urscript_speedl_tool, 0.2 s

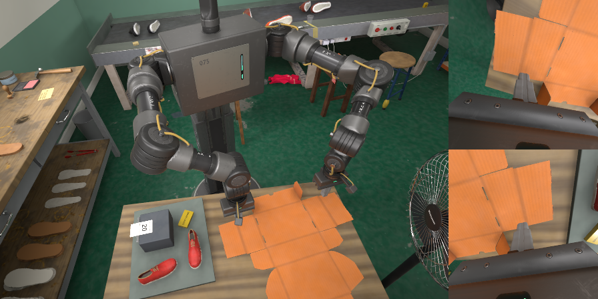R -14 849 463, 0 100 0, -97 0 -26, 0. L 325 849 555, -1 100 0, -97 -1 -26, 0. Base. Camera 919, -6 72 69, 100 8 0

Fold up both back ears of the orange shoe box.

speedl(in_tool([0.239, 0.030, 0.030, 0.00, 0.00, 0.00]), a=5) # right
rq_move(255) # right
speedl(in_tool([0.240, -0.033, 0.034, 0.03, 0.01, 0.00]), a=5) # left
rq_move(255) # left
set_base([0.000, 0.000, 0.00])
